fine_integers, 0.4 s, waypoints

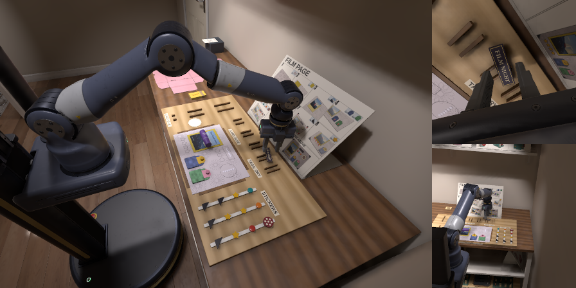R 676 -155 61, 0 0 -100, 93 -36 0, 36. Base. Camera 307 -550 594, 25 65 -72, 94 -35 1
67644,-15550,6073,-25883,-17800,48,3581,0,0,0

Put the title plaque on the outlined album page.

67387,-15668,3873,-25887,-17812,7,3281,18,5,1
